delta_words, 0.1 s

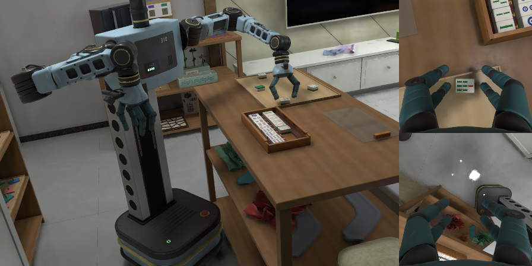R -234 459 1075, 1 100 0, -75 0 66, 56, tips 19 -36 131, 19 36 131, -19 36 131, -19 -36 131. L 297 596 1569, 0 91 -42, -100 0 1, 57, tips 18 36 131, 19 -37 131, -19 -36 131, -19 37 131. Base. Camera 648, -5 42 91, 99 11 0

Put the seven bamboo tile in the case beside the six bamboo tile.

R right 0 tipaway 0t500500500i500499500m500500500r500500500 L down 13 close 8t500497500i500504500m500503500r500496500 B500500500
